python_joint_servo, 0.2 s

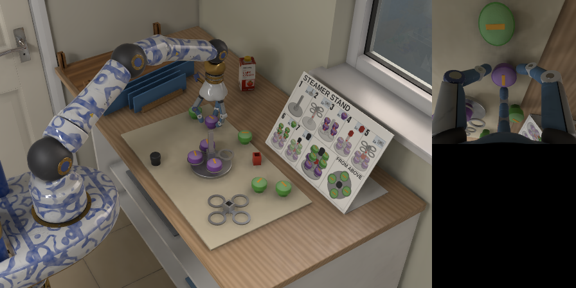R joints -22 60 -21 54 19 73 29, 645 133 41, -8 -1 -100, 90 -43 -7, 51, tips 0 -34 146, 29 16 146, -29 17 146. Torso joints 508. Camera -224 -1160 1192, 44 64 -63, 82 -57 0
arm.servo_j([-0.380, 1.054, -0.367, 0.941, 0.340, 1.275, 0.512])
arm.gripper.move(0.051)
arm.move_thumb(0.000, -0.034, 0.146)
arm.move_index(0.029, 0.016, 0.146)
arm.move_middle(-0.029, 0.017, 0.146)
torso.move(0.508)

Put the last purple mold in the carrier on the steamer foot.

arm.servo_j([-0.380, 1.057, -0.366, 0.941, 0.341, 1.273, 0.512])
arm.gripper.move(0.044)
arm.move_thumb(0.000, -0.030, 0.147)
arm.move_index(0.026, 0.015, 0.146)
arm.move_middle(-0.027, 0.015, 0.146)
